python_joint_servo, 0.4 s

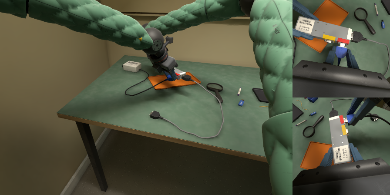R joints -55 145 36 79 133 -113 10, 776 -418 911, -69 -16 -71, -23 97 0, 50. L joints 123 -2 -113 95 -64 32 11, 662 -387 918, 13 -56 -82, -97 -23 0, 33. Torso joints 446. Camera 144 -40 1223, 75 -33 -57, -40 -92 0
right.servo_j([-0.961, 2.530, 0.633, 1.372, 2.326, -1.967, 0.168])
right.gripper.move(0.050)
left.servo_j([2.143, -0.030, -1.981, 1.657, -1.114, 0.554, 0.189])
left.gripper.move(0.033)
torso.move(0.446)

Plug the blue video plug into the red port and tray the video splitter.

right.servo_j([-0.961, 2.525, 0.631, 1.369, 2.372, -1.963, 0.222])
right.gripper.move(0.040)
left.servo_j([2.148, -0.043, -1.990, 1.649, -1.128, 0.529, 0.214])
left.gripper.move(0.000)
